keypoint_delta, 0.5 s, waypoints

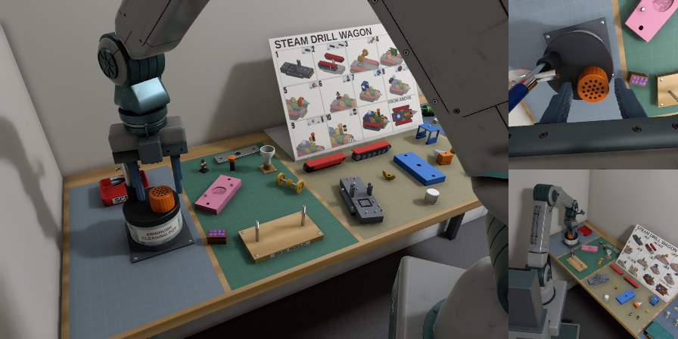R -172 354 486, -1 100 0, 96 1 27, 52. Base. Camera 1267, -2 55 84, 100 3 0

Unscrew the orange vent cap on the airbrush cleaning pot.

R501515499498500501498501501 B500500500
